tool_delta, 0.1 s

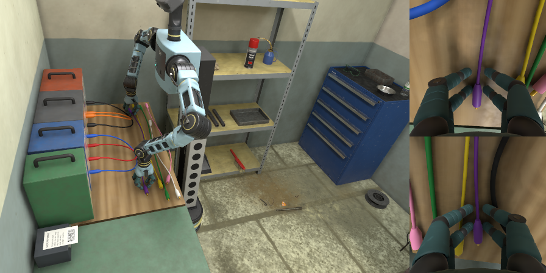R -355 1051 1596, -1 100 1, -85 0 -53, 15, tips 18 -15 131, 19 16 131, -19 16 131, -19 -16 131. L -166 1051 973, 0 100 -1, 91 0 41, 20, tips 19 18 131, 19 -18 131, -19 -17 131, -19 17 131. Base. Camera 1916, 8 60 80, 99 -13 0

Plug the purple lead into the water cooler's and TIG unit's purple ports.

R500501500500500500492t500505500i500496500m500501500r500499500 L499499502500500500490t500494500i500505500m500505500r500495500 B500500500
